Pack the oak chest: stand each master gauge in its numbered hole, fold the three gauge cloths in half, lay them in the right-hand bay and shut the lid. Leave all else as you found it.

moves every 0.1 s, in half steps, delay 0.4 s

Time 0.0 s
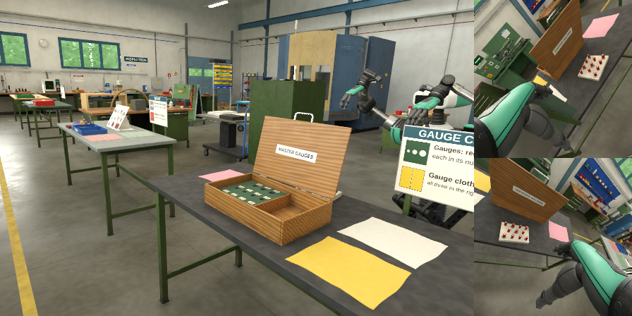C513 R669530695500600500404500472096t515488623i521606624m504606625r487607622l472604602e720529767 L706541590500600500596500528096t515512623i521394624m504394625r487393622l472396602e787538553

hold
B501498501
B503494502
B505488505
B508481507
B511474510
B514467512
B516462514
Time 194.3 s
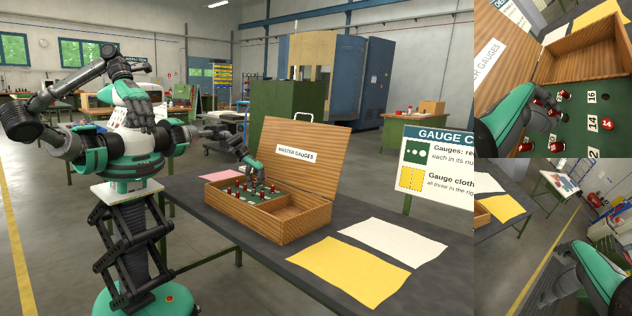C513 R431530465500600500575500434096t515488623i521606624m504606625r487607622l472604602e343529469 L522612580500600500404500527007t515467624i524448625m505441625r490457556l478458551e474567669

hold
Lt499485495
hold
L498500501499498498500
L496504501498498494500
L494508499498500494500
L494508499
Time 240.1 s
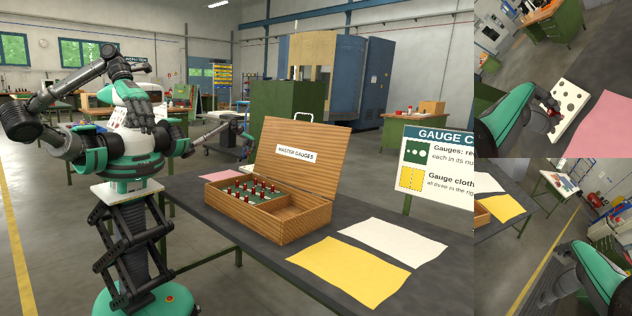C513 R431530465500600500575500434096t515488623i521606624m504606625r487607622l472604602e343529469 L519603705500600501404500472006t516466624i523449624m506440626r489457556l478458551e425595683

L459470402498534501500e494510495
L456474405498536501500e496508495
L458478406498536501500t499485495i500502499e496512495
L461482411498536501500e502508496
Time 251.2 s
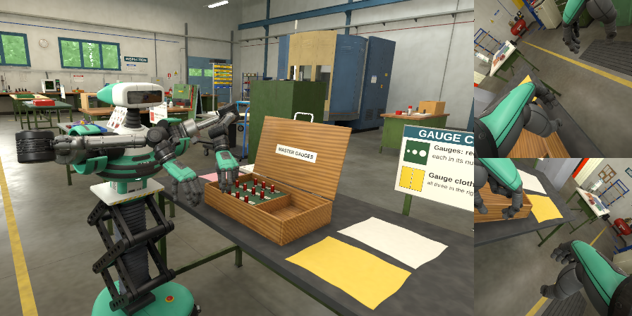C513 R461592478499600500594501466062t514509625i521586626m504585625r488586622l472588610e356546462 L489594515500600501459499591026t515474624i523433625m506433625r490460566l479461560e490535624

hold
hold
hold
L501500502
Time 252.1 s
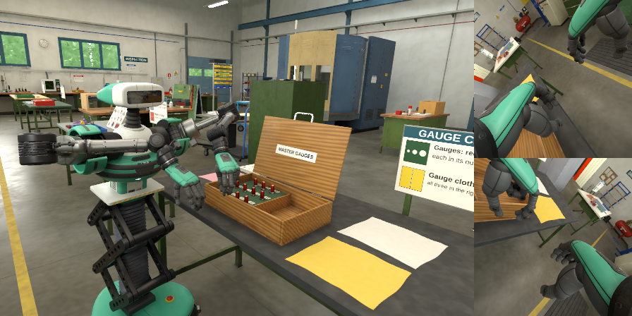C513 R462595479500600500594500467062t514509625i521586626m504585625r488586622l472588610e358548461 L490595511500600500455500589026t515474624i523433625m506433625r490460566l479461560e490534617

Lt500510502i500487503m500492502r500500503l500500502
Lt500523502i499474502m499480502r500500526l502504514
Lt500532499i498471499m498469500r498474551l499488540
Lt500527497i498476496r496441549l494455545
Lm499481497r498441526l491435525
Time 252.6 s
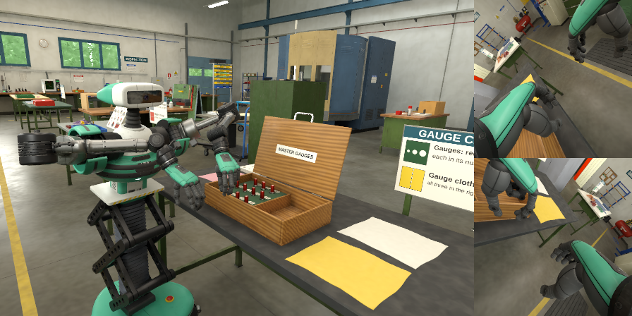C513 R462595479500600500594500467062t514509625i521586626m504585625r488586622l472588610e358548461 L490595511500600500455500589027t515475625i523432626m506433625r490460566l479461560e490534617

Lm499490498l494453504
Lr501484498l499477493
Lt500501500r500491499l500491495
hold
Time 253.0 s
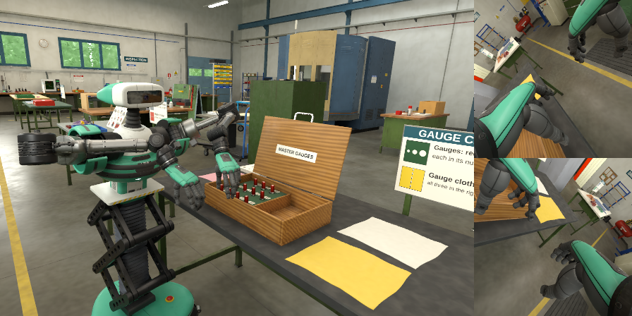C513 R462595479500600500594500467062t514509625i521586626m504585625r488586622l472588610e358548461 L490595511500600500455500589094t515508624i521397625m505401627r487421623l475434608e490534617

Ll500498499
Ll501501501 B498497499
Ll501501501 B493492498
Ll500499500 B487484496
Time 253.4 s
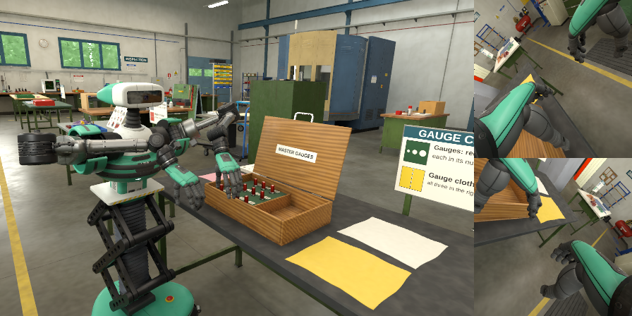C513 R462595479500600500594500467062t514509625i521586626m504585625r488586622l472588610e358548461 L490595511500600500455500589096t515512623i521395624m504393625r487394622l472397603e490534617

L493496501500500500500 B481476495
B476468493
B472463492
B470460490
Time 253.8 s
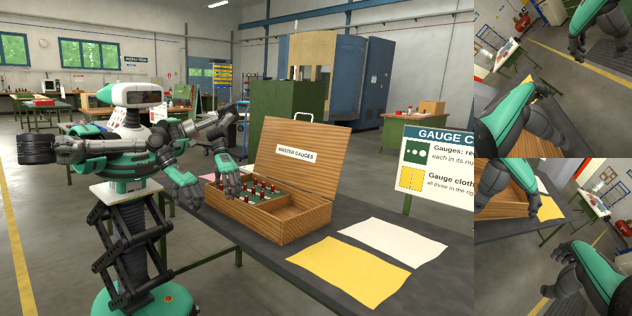C513 R460595478499600500594500466062t514509625i521586626m504585625r488586622l472588610e356548461 L488595510500600500455500590096t515512623i521395624m504393625r487393622l472397603e489534617

B468458490
L500500500 B467458490
B468459491
B470461491
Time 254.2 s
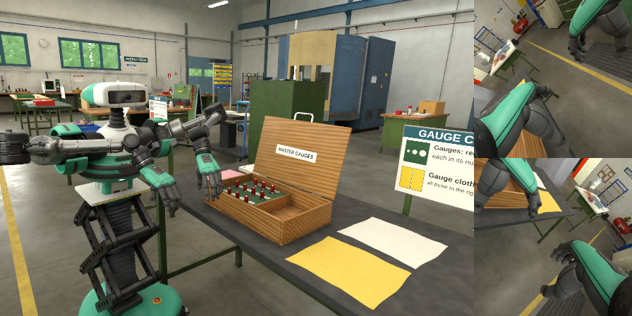C513 R444595474500600500594500465062t514509625i521586626m504585625r488586622l472588610e339548459 L473595506500600500457500590096t515512623i521395624m504393625r487393622l472397603e475535612

B473465492
B477471493
R504500502 B483478494
B489485496
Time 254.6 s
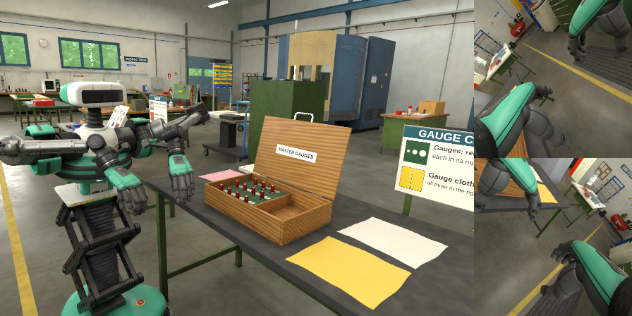C513 R416595467500600500592500462062t514509625i521586626m504585625r488586622l472588610e314548456 L446595498500600500460500592096t515512623i521395624m504393625r487393622l472397603e454535605

B494493498
B494499499
B487501498
B475501497
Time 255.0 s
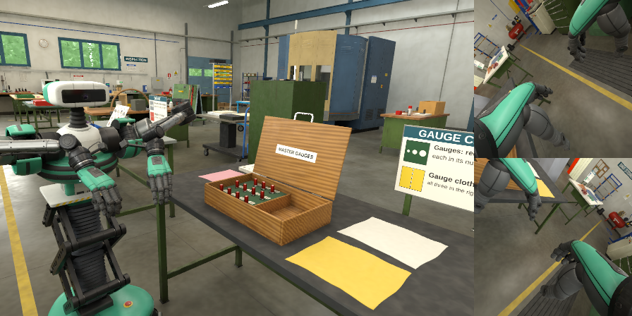C513 R400594464500600500592500460062t514509625i521585626m504585625r488586622l472588610e296548454 L430594494500600500462500592096t515512623i521395624m504393625r487393622l472397603e439534600

B462500495
B452500494
B444501492
B438502491
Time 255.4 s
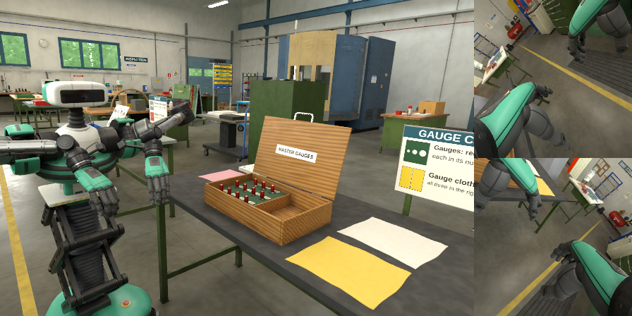C513 R398596465499600500591501460062t514509625i521586626m504585625r488586622l472588610e292548456 L428596495500600500462499593096t515512623i521395624m504393625r487393622l472397603e436535601

B433502490
B430501491
B428502490
B429502490
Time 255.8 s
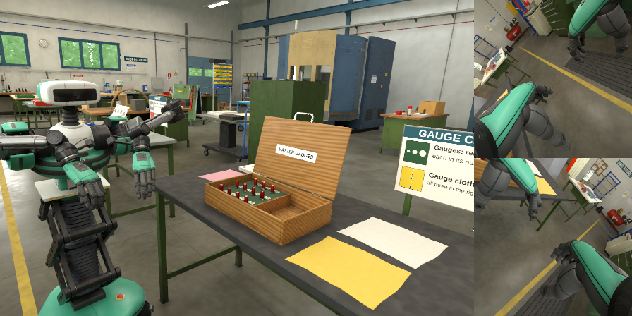C513 R381595479500600500591500458062t514509625i521586626m504585625r488586622l472588610e278547469 L412595508500600500464500593096t515512623i521395624m504393625r487393622l472397603e424534612

B432502490
B437501492
B443501492
B451501493
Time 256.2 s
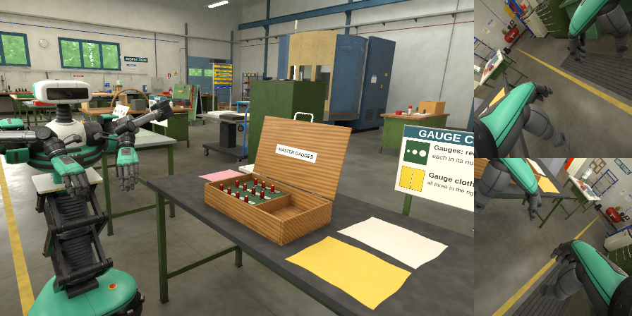C513 R359595498500600500589500455062t514509625i521586626m504585625r488586622l472588610e256548491 L390595527500600500466500594096t515512623i521395624m504393625r487393622l472397603e406535630

B460501494
B471501496
B483500498
B493500499
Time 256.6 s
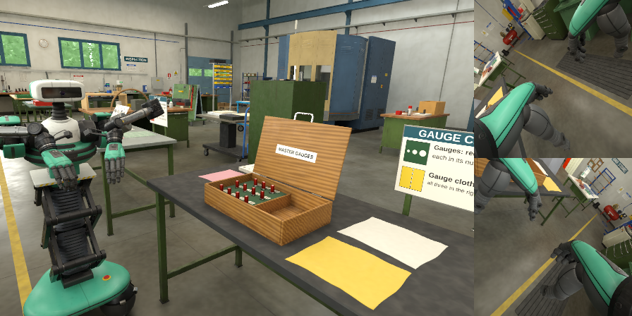C513 R339594516500600500588500453062t514509625i521586626m504585625r488586622l472588610e236548512 L372595544500600500469500595096t515512623i521395624m504393625r487393622l472397603e389535647

B496504500
B492509500
B486516500
B480522500
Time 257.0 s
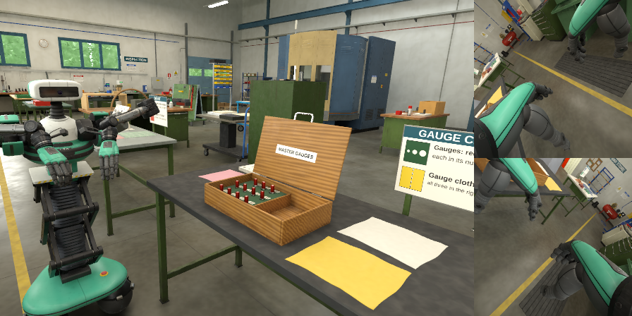C513 R331594524500600500588500452062t514509625i521586626m504585625r488586622l472588610e226548522 L364594552500600500470501595096t515512623i521395624m504393625r487393622l472397603e381534655

B475528500
B471531500
B468535500
B465539500
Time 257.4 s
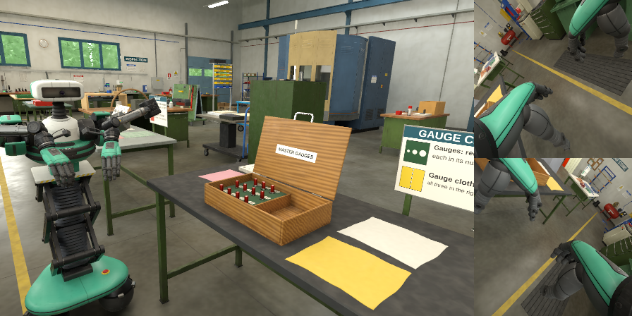C513 R333595528500600501588500452062t514509625i521586626m504585625r488586622l472588610e226548527 L365595555500600501470500595096t515512623i521395624m504393625r487393622l472397603e382535660

B462542501
B461543501
B461543500
B461543500
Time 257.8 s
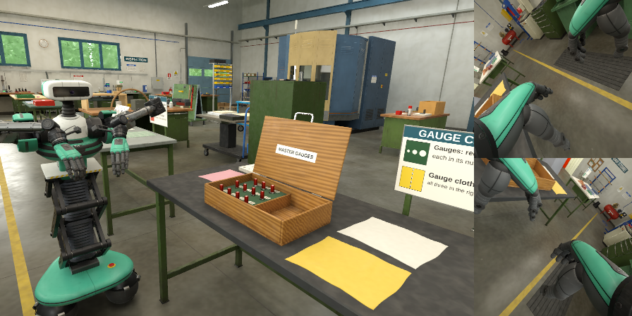C513 R335595546500600500588500452062t514509625i521586626m504585625r488586622l472588610e229548543 L368595574500600500470500595096t515512623i521395624m504393625r487393622l472397603e384534676

B462541500
B464539500
B467536500
B471533501
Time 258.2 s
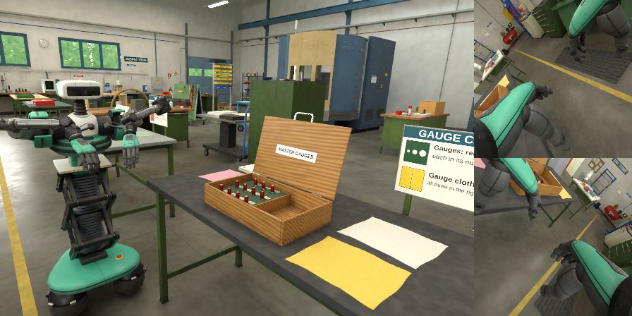C513 R339594571500600500588500452062t514509625i521586626m504585625r488586622l472588610e232548566 L371595598500600500470500595096t515512623i521395624m504393625r487393622l472397603e387534700

B475528501
B479523500
B484517500
B490511500
